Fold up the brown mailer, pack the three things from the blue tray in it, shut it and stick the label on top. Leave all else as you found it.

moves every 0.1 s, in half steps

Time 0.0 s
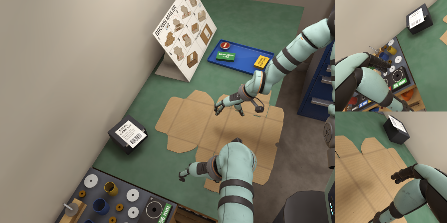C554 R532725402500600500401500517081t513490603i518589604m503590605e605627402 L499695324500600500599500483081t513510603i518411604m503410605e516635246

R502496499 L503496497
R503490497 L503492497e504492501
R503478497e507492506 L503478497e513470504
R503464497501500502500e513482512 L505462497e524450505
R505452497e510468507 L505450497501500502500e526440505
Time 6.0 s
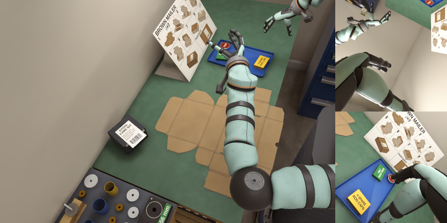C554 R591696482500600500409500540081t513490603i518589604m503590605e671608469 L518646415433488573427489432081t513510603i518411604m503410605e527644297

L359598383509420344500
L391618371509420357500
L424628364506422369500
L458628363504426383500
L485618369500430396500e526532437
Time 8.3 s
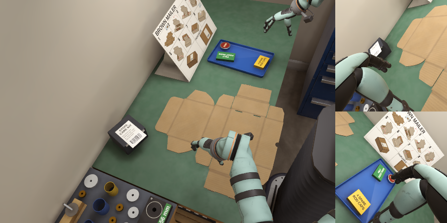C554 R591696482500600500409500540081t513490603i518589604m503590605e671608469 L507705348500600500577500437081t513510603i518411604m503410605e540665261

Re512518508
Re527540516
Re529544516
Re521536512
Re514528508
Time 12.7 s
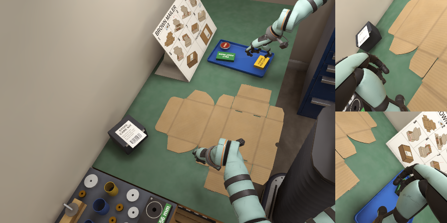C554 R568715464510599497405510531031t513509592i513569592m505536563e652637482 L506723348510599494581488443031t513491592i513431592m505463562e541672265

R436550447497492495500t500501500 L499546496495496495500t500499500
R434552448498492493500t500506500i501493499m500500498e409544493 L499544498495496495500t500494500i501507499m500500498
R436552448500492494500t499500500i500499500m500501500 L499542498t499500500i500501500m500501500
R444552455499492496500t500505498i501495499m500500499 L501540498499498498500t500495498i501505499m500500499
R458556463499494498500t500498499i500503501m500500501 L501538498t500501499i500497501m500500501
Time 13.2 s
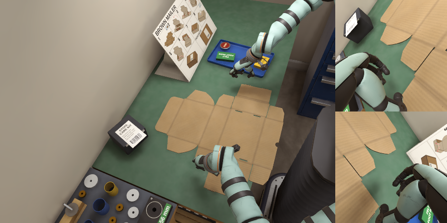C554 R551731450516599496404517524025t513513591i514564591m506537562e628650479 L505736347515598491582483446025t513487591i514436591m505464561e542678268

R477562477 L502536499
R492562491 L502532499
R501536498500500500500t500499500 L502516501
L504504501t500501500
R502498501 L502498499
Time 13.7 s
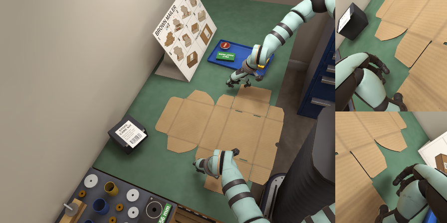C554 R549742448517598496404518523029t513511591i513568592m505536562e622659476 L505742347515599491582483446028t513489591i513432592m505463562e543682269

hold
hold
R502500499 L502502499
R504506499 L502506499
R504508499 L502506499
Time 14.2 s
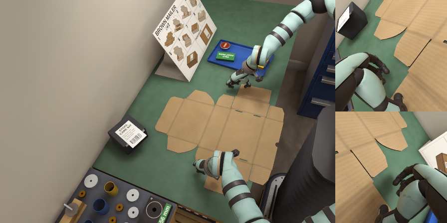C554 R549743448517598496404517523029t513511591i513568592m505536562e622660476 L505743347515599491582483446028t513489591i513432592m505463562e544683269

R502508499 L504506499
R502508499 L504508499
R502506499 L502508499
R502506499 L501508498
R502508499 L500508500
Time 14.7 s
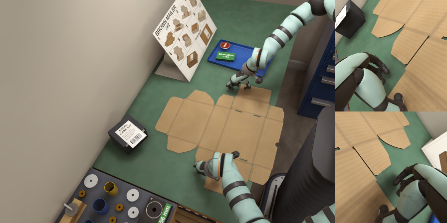C554 R549746448517598496404517523029t513511591i513568592m505536562e622662475 L505746347515599491582483446028t513489591i513432592m505463562e544684270

R500508500 L502508501
R500508500 L504508499
R502508499 L502508499
R502508499 L502508499
R502508499 L502508499
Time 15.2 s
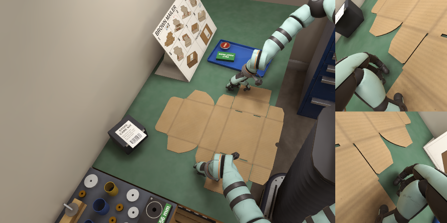C554 R549748448516599496404517523028t513511591i513567591m505536562e622663475 L505748347514599491582484446028t513489591i513433591m505463562e545685270

R502496499 L501496498
Ri499501501 L502496499i499499501
hold
hold
hold
hold
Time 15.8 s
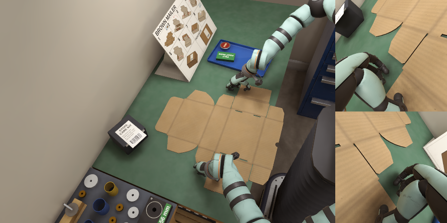C554 R549748448517598496404517523029t513511591i513568591m505536562e622663475 L505748347514599491582483446028t513489591i513432591m505463562e545685270

R506498485 L514498502
R510500472 L526500505498500499500
R511500468 L531500509
R510500472 L528500510
R498500487500500500500 L502500513498502499500
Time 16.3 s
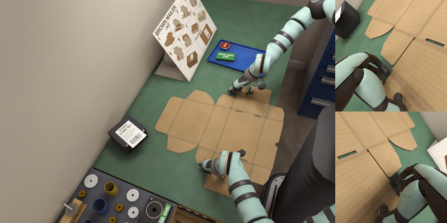C554 R551748442516599496404517523029t513511591i513568591m505536562e622665474 L511748349514599490582483446028t513489591i513433591m505463562e546687270

R484500506500502500500 L476500518
R480500511 L470500518500502500500
R483496510500502500500 L477496514500504500500
R489484509500500500500 L488480511500506500500i499497502
R494472507499496502500 L498466514501508502500
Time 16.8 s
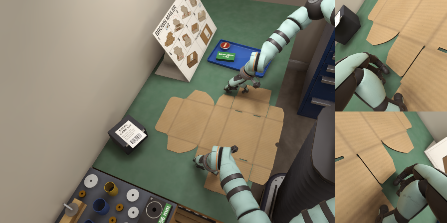C554 R546746445516599496404517524029t513511591i513568592m505536562e619664473 L505746354514598489580482443029t513489591i513432592m505463562e543686275

R495472503498484506500 L516472532503518505500i500499500
R491480502497474510500 L533488551502528507500i500501499
R489488501496468513500 L540498563502530509500
R488494499496466513500 L540500565502532509500
R486498498497466512500 L540498563502534507500
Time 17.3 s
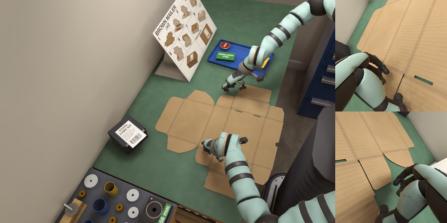C554 R543743445508600496400508497029t513511591i513568592m505536562e621661475 L513744369504599488563488423028t513489591i513432591m505463562e542687283

R486496498497466512500 L540498563502534507500
R488494497496468513500e484480498 L540498563502532509500
R490496497495468511500e476474495 L541500561502532507500
R488496497497468512500e475480493 L541498561502532507500
R486496498499468512500e490506493 L541498561502532507500
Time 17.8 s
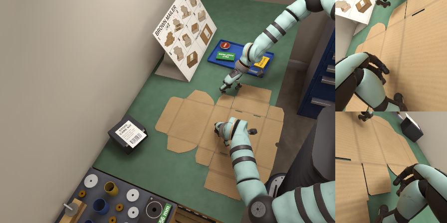C554 R539743445498600493406496466029t513511591i513568592m505536562e617656474 L523745387493599490536493407028t513489591i513432591m505463562e541689296

R486494498499468512500e514544496 L537498558502532509500
R488494497496466513500e526568495 L536502556502530507500
R490496497494466513500 L527514537503520505500
R488496497496466513500 L512524516501510502500
R487498496498462514500 L503524503
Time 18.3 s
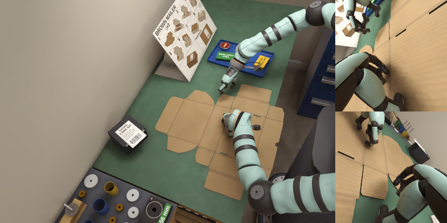C554 R534742445489599487423484438029t513511591i513568592m505536562e621671472 L529748398486599493518495402028t513489591i513433591m505463562e542690306

R485500496496462515500 L501518496
R488506497497472512500 L504516495
R492510498498484506500 L504516495t499500500
R496508499 L504516495498500499500i499498503
Lt499501500
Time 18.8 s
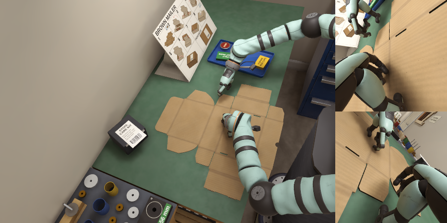C554 R532744444485597482437477426029t513511591i513568592m505536562e618679466 L529749398487599494518497402028t513488591i513433590m505463562e543691306

R500498500502500501500
Lt500501500
R502496499t500503500i500497500 Li499497504
R507498496t501506500i501495500
R513500491i501495500
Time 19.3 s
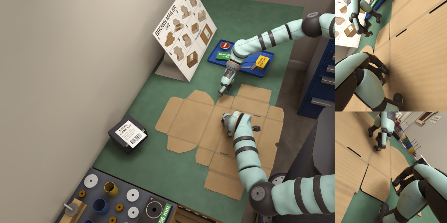C554 R533745443485597483437477426024t513515591i513565592m505536562e618679466 L529749398486599495518497402028t513489590i513434590m505463562e543691306

R517500490500498500500i501495500 Li499496504
R517500492i500495500
R515504492500498500500i500496500 Li499496505
R513508489t499497500i500499500
R507514491t500503499i501495498m500500499 Lt501501500i499495505
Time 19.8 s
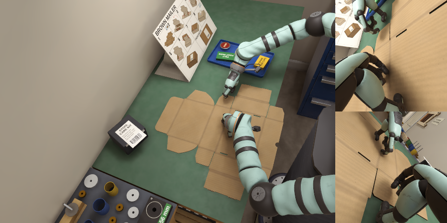C554 R537746441485597483438478425019t514516591i514559592m505536562e622680468 L529748398486599495518498402028t513489591i513433591m505463562e543691306

R500518494t500501500i500499500m499500500
R494512486t500503499i500497499
R490502478498498501500t500502500i499502501 Lt500499500i499494504
R492496483487498511500i500502500
R495488488473500521500
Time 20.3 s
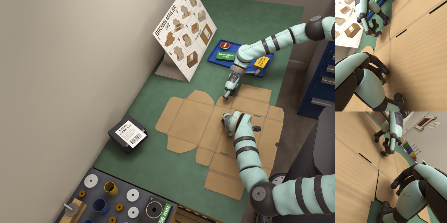C554 R536748439483596479439473425018t513517591i514558591m505536562e622683466 L529748398486599495518498402028t513489591i513434591m505463562e543691306

R496482491468500526500t501504499e528556475
R497476489470500527500t502505498m501500500e526556468 Li499492504
R493466481481500517500e519536478
R489456474t502507497e510512494 Li499491504
R486456467t503508497 Li499490504
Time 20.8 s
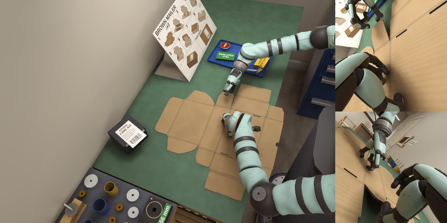C554 R535738436468586461446449433018t513518589i514559591m505536562e628693462 L529748398486599495518498402027t513489591i513434591m505463562e543691305

R482464462500500500500 Li499490504
R478480454509500492500t503506500 Li499490504
R475494447516502486500 Li499490504
R474504445516502486500t502499504
R474508447514500487500t501495506 Li499490505
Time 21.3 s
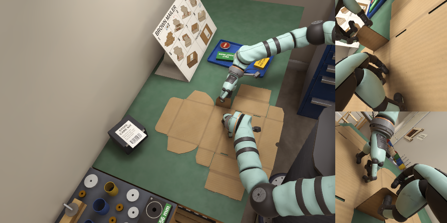C554 R530735424476593471441462428011t516525589i514559591m506536562e623687464 L529749398486599496518498402028t513489591i513433591m505463562e543691305

R476504452509500492500t500496503
R480508453t500496502
R482518460t499497501
R483526464t499498501 Li499489504
R485532471
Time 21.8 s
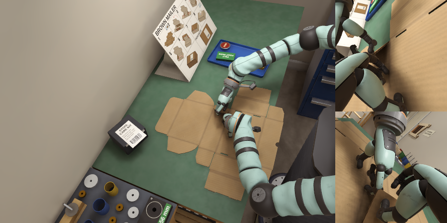C554 R525739413478594474440466428016t515520590i514559591m506536562e615688458 L529748398486599496518498402028t513489591i513433591m505463562e543691305

R491528479t499499500
R495514488 Li499489504
R498494499t500499504e504492509
R502480513 Li499488504
R509474526t500499503
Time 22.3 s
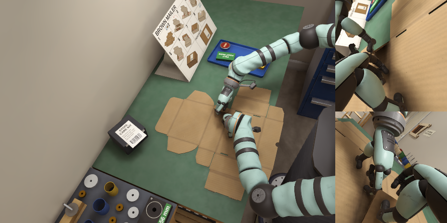C554 R525738414478594474440466427016t514519591i514559591m506536562e615687459 L529748398486599496518499402028t513488591i513433591m505463562e543691305

R517474536
R520478541
R519486543498500501500t500501500
R517492542495500503500t500501498
R510500532499496498500
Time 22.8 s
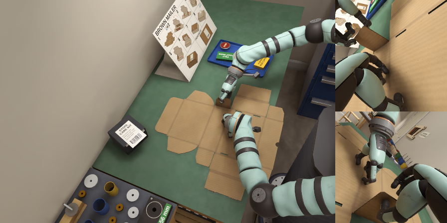C554 R530734424477593472441464428016t514519592i514559591m506536562e621685464 L529748398486599496518498402028t513488591i513432591m505463562e543691305

R502504523503494488500 Li499488504
R493504517510490478500
R488506513516488471500
R486506513517488469500
R488506511516488471500
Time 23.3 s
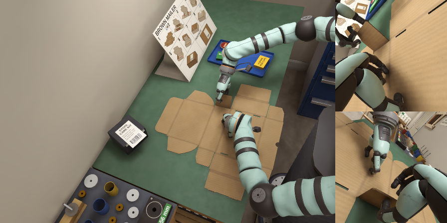C554 R528736429502598482443486419016t514519591i514559591m506536562e610679462 L529748398486599496518498402028t513488591i513432591m505463562e543691305

R494502507511492482500
hold
hold
hold
Li499487504
hold
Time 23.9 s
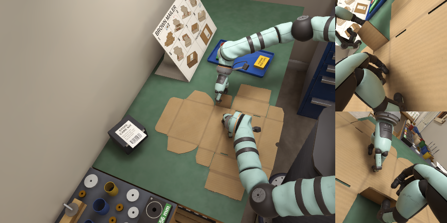C554 R528736429507599486444492417016t514519591i514559591m506536562e605676459 L529748398486599496518498402028t513488591i513432591m505463562e543691305

R497498503 L499518502 B499500500
R492498506 L495518505 B496500500
R487500509 L488518507 B493501500
R484498512 L483516508 B490501500
R480498511 L481516509 B489501500
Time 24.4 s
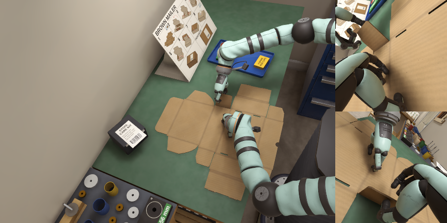C554 R528736429507599486444492417016t514519591i514559591m506536562e605676456 L529748398486599496517498402028t513488591i513433591m505463562e545690306

R480498511 L481518509 B489500500
R482500512 L483518508 B490500500
R487500509 L488518507 B492501500
R494500507 L495518505
Li499487504
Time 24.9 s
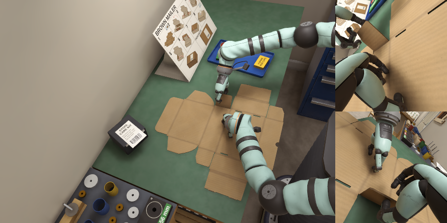C554 R528736429507599486444492417016t514519591i514559591m506536562e605675449 L529748398486599496518498402028t513488591i513432591m505463562e549689307

hold
hold
hold
hold
Rt500501500i500499500 L499498502500500500500
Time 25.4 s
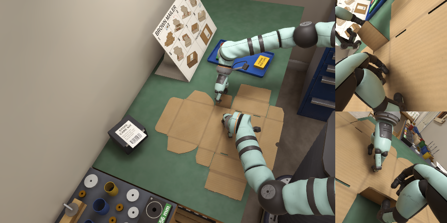C554 R528736429507599486444492417016t514519591i514559591m506536562e605675449 L529748398486599496518499402029t513488591i513431592m505463562e549689307

Rt501505500i500496500
hold
Ri501496501 Li500496501
Rt500502500i500496501 Li500498501
Rt500502500i500495500 Li501500501
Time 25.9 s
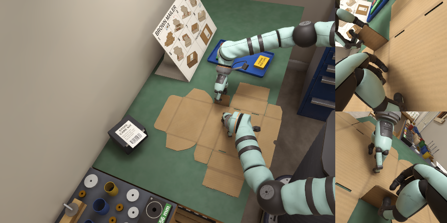C554 R528736430507599486444492417008t514524591i515554592m506536562e605675450 L529748399486599497517499402032t513488591i512424594m505463562e548689306

Rt500502500i500494500 Li501502500
Rt500501500i501494500 Li501504500
Rt500498500i501495500 Li502505499
Ri501494500 Li502506499
Ri501495499 Li502507499
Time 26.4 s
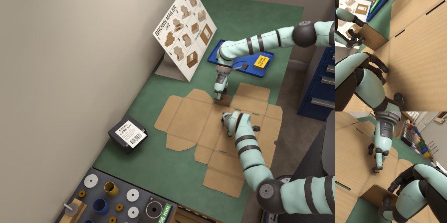C554 R528736430507599486444492417005t514523591i516545592m506536562e605675450 L529748399486599496517499402030t513488591i513428592m505463562e548689306

Rt500505498i500497498 Li501507500
Rt500501500i500500499 Li501506500
Rt500505500i500499500
Rt500503499i500498499 Li500504500
Rt501510495i502492495m500500498
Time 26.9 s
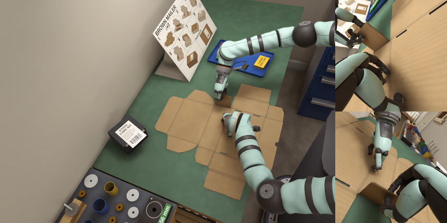C554 R528736430507599486444492417000t515527590i516542590m506537562e605675450 L529748399486599496517499402028t513488591i513433592m505463562e548689306

Rt502515492i503487491m500500497 Li500502500
R509494498493500509500t502516491i503487491
R520490502484502518500t502518490i503486489m500500497
R529486502485502525500t503519490i504485489
R532486499489502524500t503519489i504485488m500500497 Li500499500
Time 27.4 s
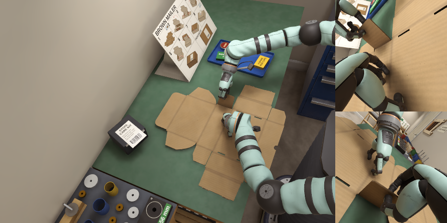C554 R531735429493597477446477419000t515529591i516541591m506537558e613679455 L529748399486599496517499401027t513488591i514435591m505463562e548689306

R534486491501500517500i504484487
R537486481515500513500 Li499498501
R539490474523500508500i504484485m500500497
R539494472525500507500 Li499496502
R537502471525502507500 Li499495502
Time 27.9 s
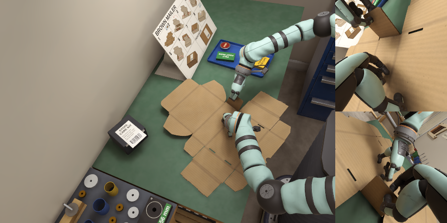C554 R541734425482598494447485416000t516529591i516541592m506537555e627679465 L529748399486599496517499401027t513488591i514435590m505463562e548689306

R535510471525502507500m500500498e517478519
R534516468522502510500 Li499495502
R532522469520502512500 Li499495502
R527528470515500513500 Li499496502
R523538469511500513500i504485488m500501499
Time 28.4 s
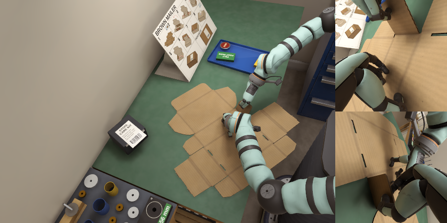C554 R549738419470595511446493416000t519526591i517539588m506537553e633677468 L529748399486599496517499402028t513488591i513432592m505463562e548689306

R514536479506500508500 Li499497501
R503526488i503487492 L499502498
hold
Rt496523485i502489494
Li499498501
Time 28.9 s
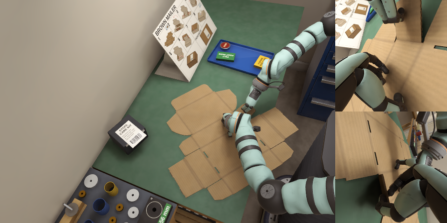C554 R550741417468594512447493416000t521525592i518537586m506538552e635681467 L529748399486599496517499402029t513488591i513432591m505463562e548689306

R498504499502500501500
Ri502490496 L493488490
R498502499 L479470479
R500498500 L453472462i500501499
R504496501500500500500 L432488445i501502499
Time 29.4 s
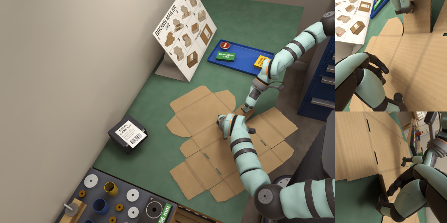C554 R550741417468594512447493416001t521525593i517537587m506538552e635681467 L522744393486599496517498402029t513488591i513431592m505463562e546686302

L441508452
L468526472i500501500
L491530489i500501500
L501522496
L501518496
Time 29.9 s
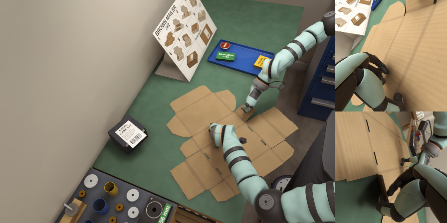C554 R550741417467594512447492416001t521525593i517538588m506538552e636681467 L515749388486599497518499402028t513488590i513432590m505463562e545686299

Rt496524483i502489493 Lt500501500
hold
Li500500502
hold
L503514497492498500500i500499503
L503512497482496497500
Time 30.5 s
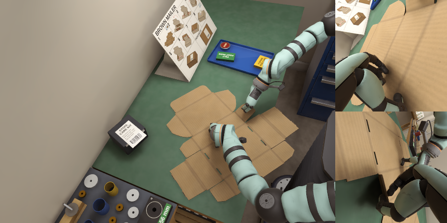C554 R550741417467594512447492416000t521525593i517538588m506538552e636681467 L515749388486599496518498402028t513489590i513433590m505463562e545686300

L503508497478496496500i499499504
L503506497476496495500
R497496503499498498500i502489495 L504506495480498496500i499498505
R493494509497498495500
R485494517496500493500 Li499497504
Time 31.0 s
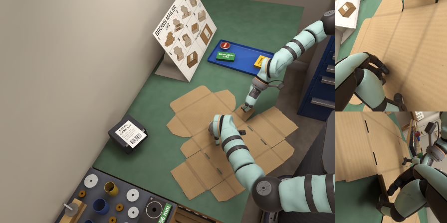C554 R550741417469595510447492416000t521525593i517538588m506538552e635679468 L515747388490598481520483404028t513489591i513433591m505463562e544682306

R477494523493500488500 Li499497504
R473494523492500485500
R471494523492500485500 Li499497504
R469494520492500485500 L502514494
R468494518489500487500 Li499496503
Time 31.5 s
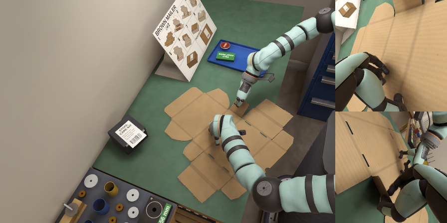C554 R544739423482598502445492417000t519526593i517538588m506538552e627676466 L515747388489598481521483404028t513489591i513433592m505463562e544682306

R468496518489500487500
R467496515492500485500
R467498515492500485500
R465498513492498485500
R466498511492498485500
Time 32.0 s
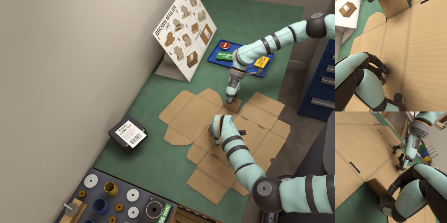C554 R536738426496600493445492417000t518527592i517538589m506538552e617676460 L515747388489598481521484404029t513489591i513432591m505463562e544682306

R466500509491500487500
R471502508493500490500
R477502506494500490500
R482502503496502493500
R487504502497502495500
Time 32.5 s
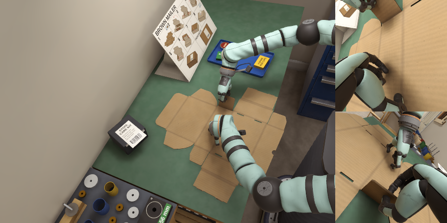C554 R530737427505599486444491418000t517527592i517539589m506538552e608676452 L515747388489598481521484404030t513489591i513430592m505463562e544682306

Li500500503
hold
Li500502502
Rt501521485i503488492
Li500503502
R495502503
R495496503 Li501503502
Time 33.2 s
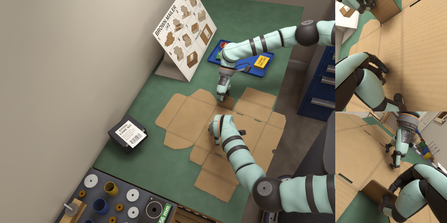C554 R530737427506599486444492418000t517527592i517539589m506538552e607676451 L515747388489598481521484404030t513489591i513430591m505463562e544682306

R491496504 Li501504502
R486496506
R485496508 Li501504503
R486498506
R488498505
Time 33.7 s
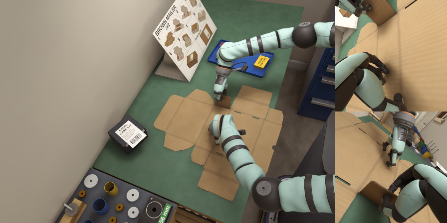C554 R527737429506599486444491418000t517527592i517539590m506538552e604675448 L515747388489598481521484404029t513489591i513432591m505463562e544682306

hold
R495498503i503487490
hold
L504496493498500499500
L508472494500500500500
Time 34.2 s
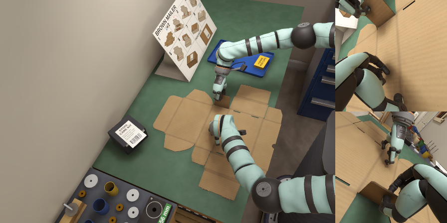C554 R526737429506599486444491418000t517528592i517539590m506538552e603675447 L516746387490598481521484404028t513489591i513434593m505463562e544682305

L529468506506500502500i500501501
L563482520512502503500i500499498
L580498525514502502500i499498498
R504498499 L580504525512502501500
L556516516508502502500
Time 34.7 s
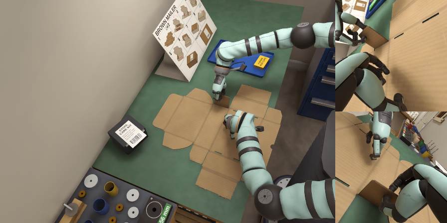C554 R526737429506599486444492418000t517528591i517540590m506538552e603675447 L532744393487599491520494402029t513489591i513433592m505463562e546686302

L526530505504502501500
Rt502520486i503486489 L508530502
L501522498
L501518496i500499501
hold
